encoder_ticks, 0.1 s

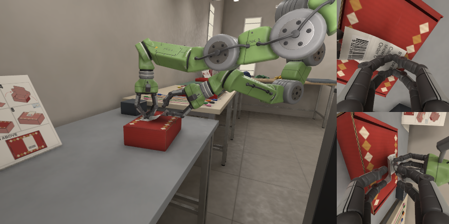R joints -38 -32 46 93 -20 -71 64, 526 -24 128, 87 -2 -49, 49 -2 87, 19, tips 19 -18 146, 18 17 146, -18 16 146, -18 -23 149. L joints -23 40 27 33 41 -121 -92, 622 -31 91, 2 -1 -100, 91 40 1, 0, tips 19 4 145, 18 -6 145, -18 -6 145, -18 5 145. Torso joints 687. Base. Camera 346 674 300, 24 -94 -25, -97 -25 2
1617,1685,2569,3111,1825,1244,2775,19,19,-18,146,18,17,146,-18,16,146,-18,-23,149,1788,2502,2350,2418,2520,671,1004,0,19,4,145,18,-6,145,-18,-6,145,-18,5,145,687,0,0,2048

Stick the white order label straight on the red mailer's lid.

1610,1681,2577,3115,1831,1217,2783,21,19,-19,146,18,19,147,-18,19,146,-18,-17,144,1789,2515,2316,2407,2502,700,986,0,19,-4,141,18,10,139,-18,12,138,-18,-12,138,686,0,0,2048
